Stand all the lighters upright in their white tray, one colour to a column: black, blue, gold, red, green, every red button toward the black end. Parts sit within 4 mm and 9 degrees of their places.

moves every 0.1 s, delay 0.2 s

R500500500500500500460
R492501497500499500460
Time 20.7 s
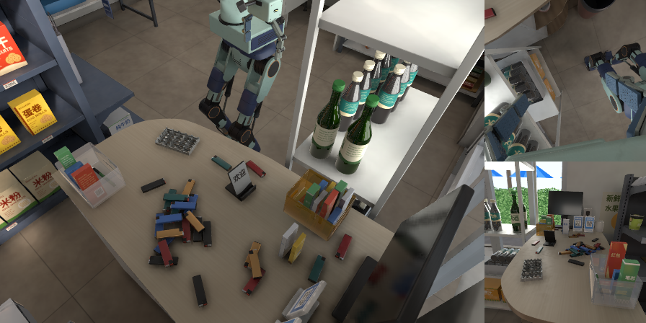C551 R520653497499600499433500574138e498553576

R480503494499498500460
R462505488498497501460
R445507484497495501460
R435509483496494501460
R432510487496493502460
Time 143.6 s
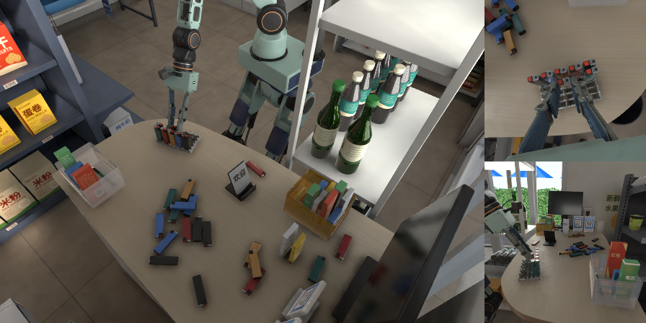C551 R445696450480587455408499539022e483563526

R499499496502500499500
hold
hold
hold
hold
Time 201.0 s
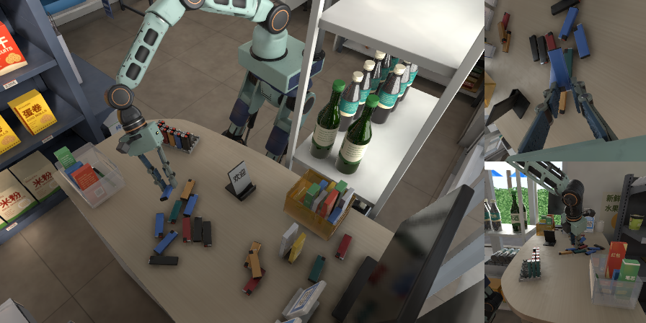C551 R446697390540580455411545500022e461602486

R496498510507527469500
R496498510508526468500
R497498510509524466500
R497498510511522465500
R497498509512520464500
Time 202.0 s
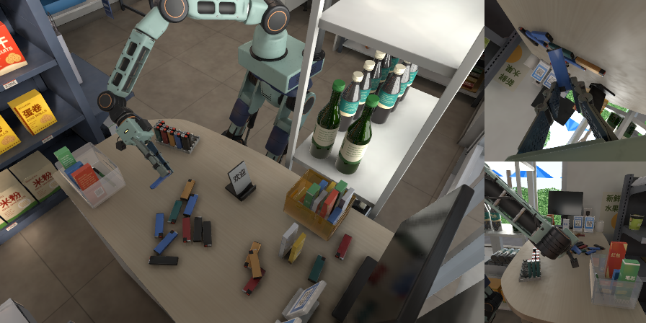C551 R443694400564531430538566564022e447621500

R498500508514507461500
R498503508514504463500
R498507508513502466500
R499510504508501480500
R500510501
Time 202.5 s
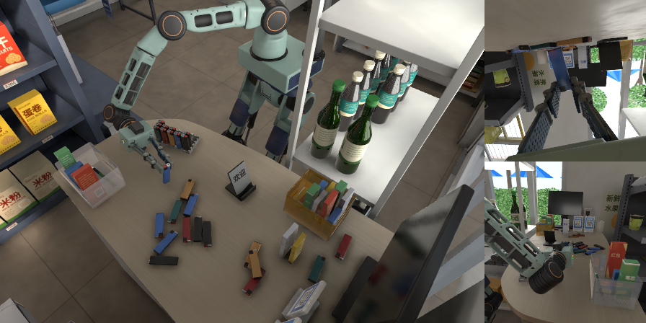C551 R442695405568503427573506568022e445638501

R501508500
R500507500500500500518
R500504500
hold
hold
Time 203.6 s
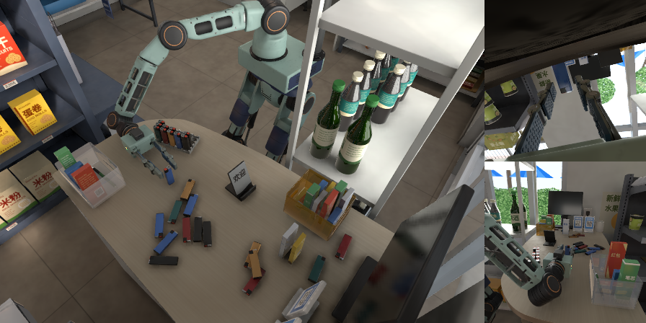C551 R442699405567508426574500568040e445635501

R501491499530499527500
R501493499529500527500
R501494498529500528500
R503494497530499528500
R504494496530499528500
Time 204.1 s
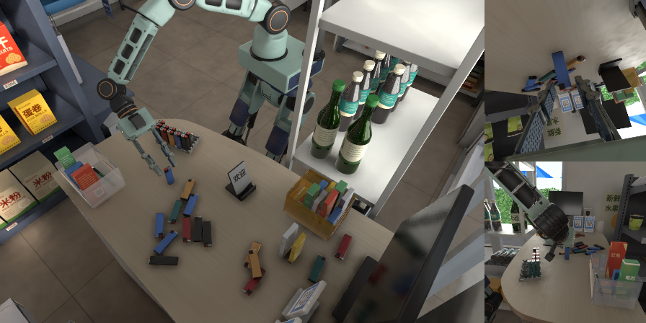C551 R442696405549569446574500567041e465595488

R503495496530500528500
R503497496530500528500
R504498495529500527500
R503499495522500521500
R502501497515500514473
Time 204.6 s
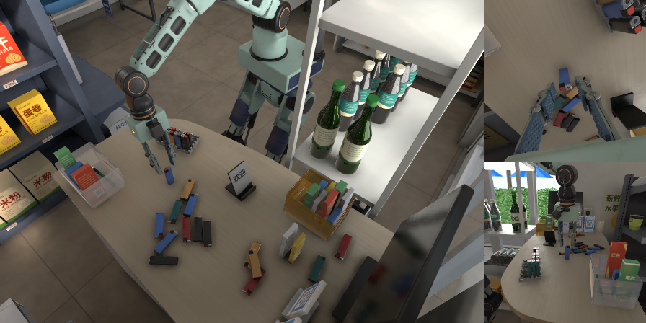C551 R443692403504600495574500567040e496589465

R501502500508500507500
hold
hold
hold
hold
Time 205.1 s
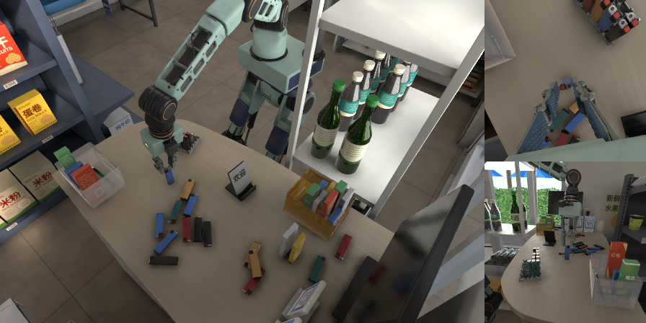C551 R444692402486598514574501567021e503594458

R500500500
R500500500500500500490
hold
hold
hold
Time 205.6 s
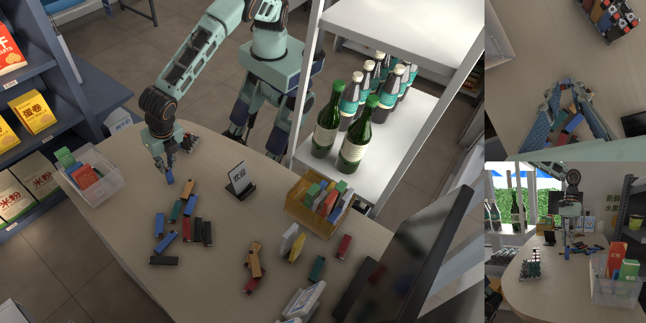C551 R444692402486598514574501567020e503594458

hold
R500491500
R500479501501497502500
R503460505507485507500
R506447511515473513500
R509449521520466514500
R509462531522463511500
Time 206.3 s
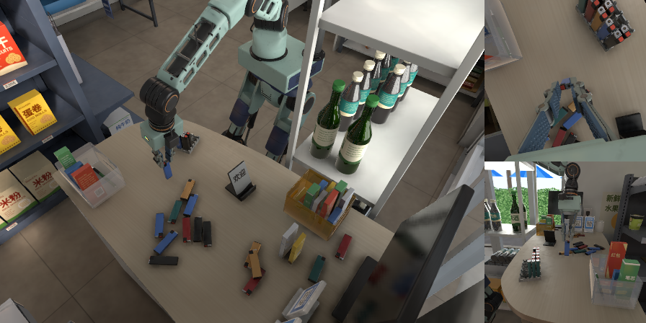C551 R445680404477596518563501578020e511586461

R509477542521462506500
R509487550519461500500
R509495554515460494500
R509501553510460490500
R508506548505462487500
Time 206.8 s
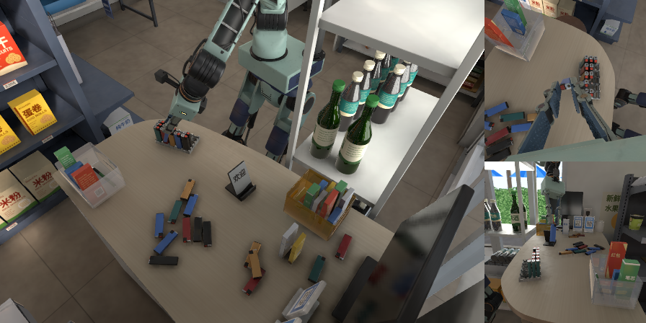C551 R450665425450584521497474596020e524565481

R506509539501466486500
R503513529498471486500
R501514520496476489500
R500516514495479491500
R500516509495482493500
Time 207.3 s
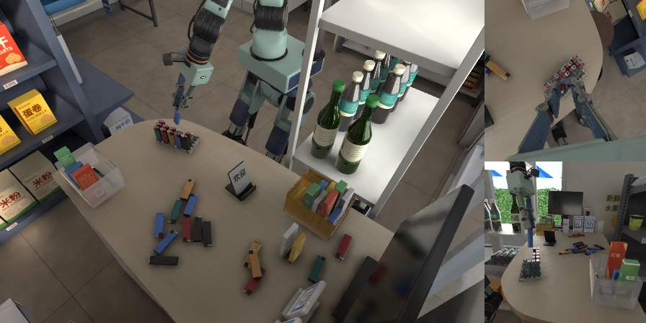C551 R454670446464593494434479572021e520553509

R499516506495485494500
R499516505495486494500
R499516504494487495500
R498516502494488496500
R496517495495490497500
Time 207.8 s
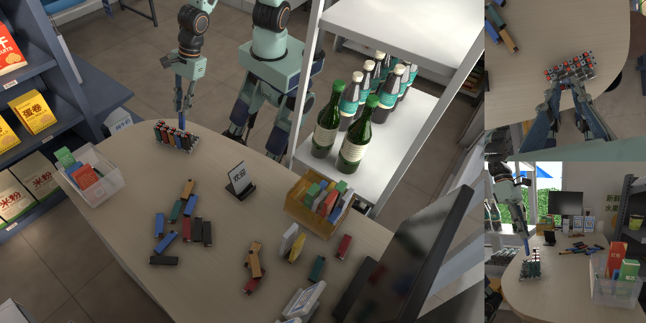C551 R453679451480595476413494550020e513554512

R494517489497493498500
R494513489498496499500
R497508492
R499503496
R500501498
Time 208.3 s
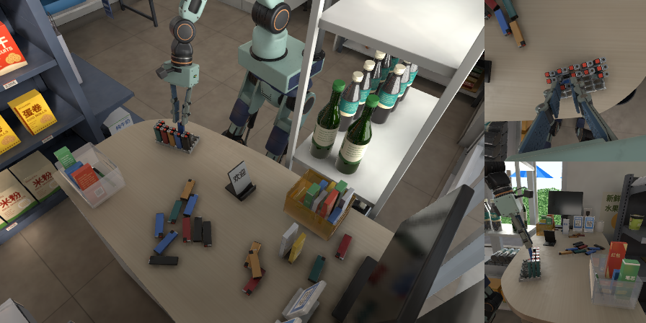C551 R451687447488594468407501538021e503557509

hold
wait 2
R500501500
R500502500500500499500
R500503500
R500504501
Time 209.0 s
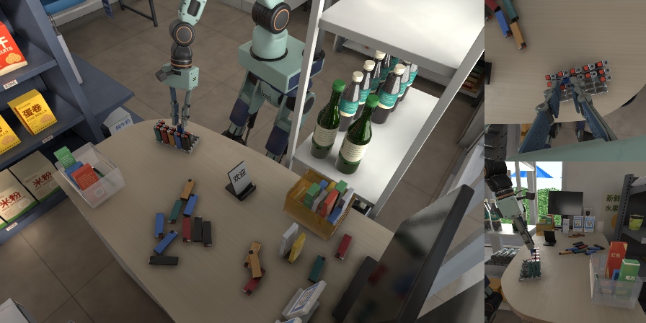C551 R451688446488594467407501538021e502557508

R500504499502500499500
R499504497504500498500
R498504496505500498500
R499504496505500498500
R499503497505500498500e501505485
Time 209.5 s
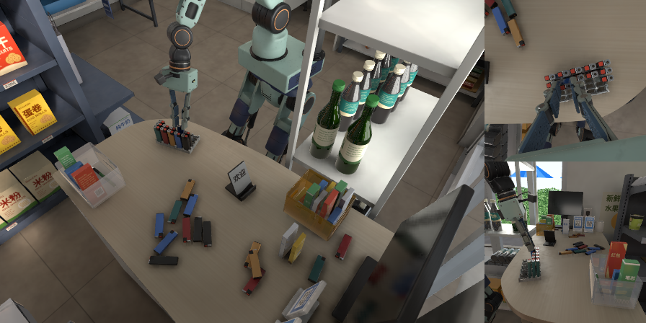C551 R450690445490595471407502538021e501559505

R498503497504500499500
hold
R500502500501500500500
hold
hold
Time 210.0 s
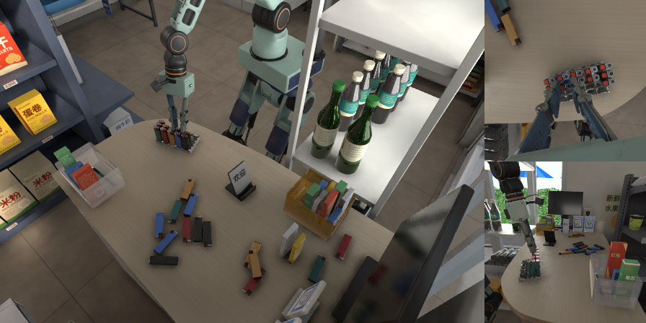C551 R450691444492597477407502538021e501561500

R500500500
hold
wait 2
R500501500500500500510
R500501500500500500508
hold
